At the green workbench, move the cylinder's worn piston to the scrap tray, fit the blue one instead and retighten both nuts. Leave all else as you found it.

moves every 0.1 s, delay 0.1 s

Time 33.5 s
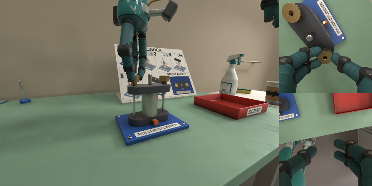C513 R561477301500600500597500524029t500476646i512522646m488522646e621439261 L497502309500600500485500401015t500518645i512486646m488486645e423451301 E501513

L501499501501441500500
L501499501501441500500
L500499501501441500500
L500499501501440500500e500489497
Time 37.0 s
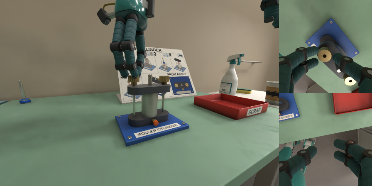C513 R561477301500600500597500524029t500476646i512522646m488522646e621439261 L497500310500600500548500588025t500522645i512480646m488480646e423438297 E501513

L500500500500559500500
L500500500500559500500
L500500500500560500500e500509503
L500500499499560500500
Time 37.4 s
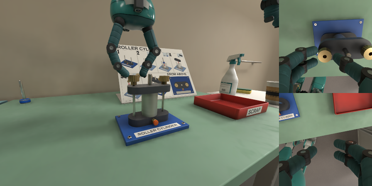C513 R561477301500600500597500524029t500476646i512522646m488522646e621439261 L497500310500600500598500518026t500522645i512479646m488479646e423443298 E501513

L500500499499560500500
L500500500500560500500e502509503
L500500500500560500500
L500500500500560500500
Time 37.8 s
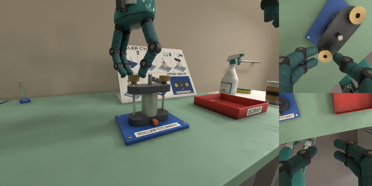C513 R561476301500600500597500524029t500476646i512522646m488522646e621439261 L497500309500600500575500434026t500522645i512479646m488479646e423446300 E501513

L500500500500560500500e500508502
L500500500499560500500
L500500500499560500500
L500501500500560500500
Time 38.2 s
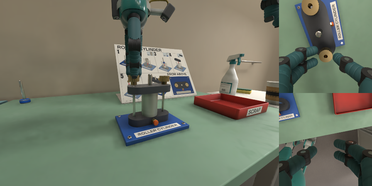C513 R561477301500600500597500524029t500476646i512522646m488522646e621439261 L497500309500600500496500400026t500522645i512479646m488479646e423451301 E501513

L499502500500560500500e500505501
L499504500500560500500
L500504500500547500500
L501503500500523500500
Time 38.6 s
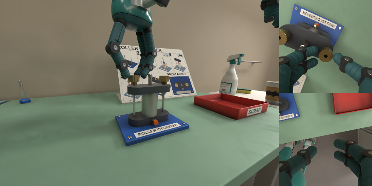C513 R561477301500600500597500524029t500476646i512522646m488522646e621439261 L497501309500600500419500441026t500522645i512479646m488479646e423454301 E501513

hold
L500500500
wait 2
Lt500496500i500504500m500503500
Lt500495500m500504500
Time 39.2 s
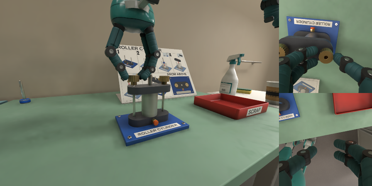C513 R561477301500600500597500524029t500476646i512522646m488522646e621439261 L497501309500600500409500458026t500522645i512479646m488479646e423455302 E501513

Lt500499500i500504500
Lt500501499i500504500m500504500
Lt500497499i500501500m500501500
Lt500489496i500505498m500505498
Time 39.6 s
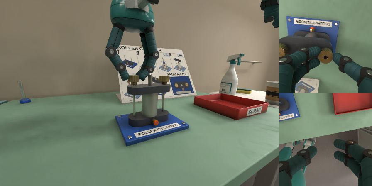C513 R561477301500600500597500524029t500476646i512522646m488522646e621439261 L497501309500600500409501458020t500521645i512484646m488484646e423455302 E501513

Lt500482493i500510495m500509496
Li500510496
L501499501500496500500t500482493i500511496m500509497
L501499501500476500500t500481492i500513495m500511496
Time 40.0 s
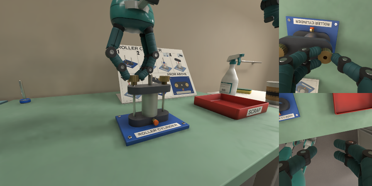C513 R561477301500600500597500524029t500476646i512522646m488522646e621439261 L497501309500600500409500458015t500518645i512485645m488486645e423455302 E501513

L501499500500455500500t500480491i500514495
L501499501500444500500
L501499501501441500500e500490498
L501499501501441500500
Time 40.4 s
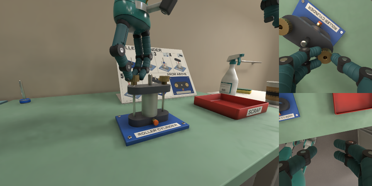C513 R561477301500600500597500524029t500476646i512522646m488522646e621439261 L497501309500600500464500407015t500517645i512485646m488486645e423453301 E501513

L501499501501441500500
L501499501500441500500e501490498
L500499501501441500500
L500499501501441500500
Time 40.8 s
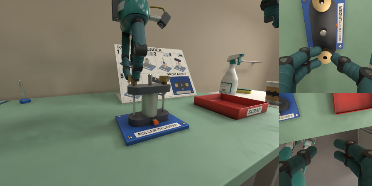C513 R561477301500600500597500524029t500476646i512522646m488522646e621439261 L497501309500600500549500413015t500517645i512485646m488486645e423449300 E501513

L500499501501441500500
L500499502500441500500e500489497
L500499502500442500500
L500499501501442500500
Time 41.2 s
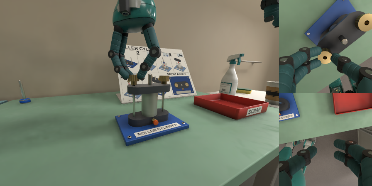C513 R561477301499600500597500524029t500476646i512522646m488522646e621439261 L497501309500600499598500481015t500517645i512485646m488486645e423445299 E501513

L500499501501441500500
L499499501501441500500e501488497
L499499501500441500500
L499499501500442500500e502486495
